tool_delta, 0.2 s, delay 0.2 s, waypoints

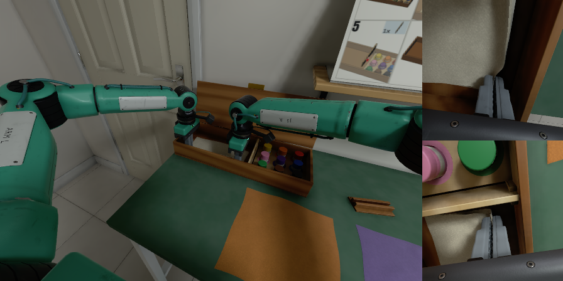R 99 431 462, 0 100 1, -42 1 -91, 2. L -89 433 548, 0 100 0, -43 0 -90, 2. Base. Head 22 36. Camera 462, 0 59 81, 100 0 0

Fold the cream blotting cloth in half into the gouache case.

R501503505499500500499 L500503503500500500498 B500500500
